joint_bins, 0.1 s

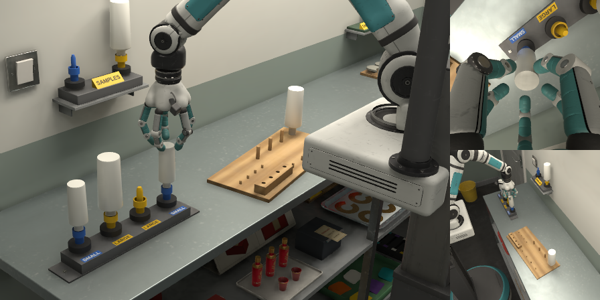R joints -26 30 106 0 44 26, 529 229 208, 0 0 -100, 100 0 0, 49, tips 0 -32 147, 30 -10 146, 19 27 146, -19 26 146, -31 -10 146. Torso joints 820. Base. Camera -490 1265 865, 57 -70 -42, -76 -64 4

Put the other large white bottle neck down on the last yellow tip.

133 122 130 128 132 123 84 128 126 128 131 127 128 129 129 129 127 130 128 126 127 128 128 128 128 128
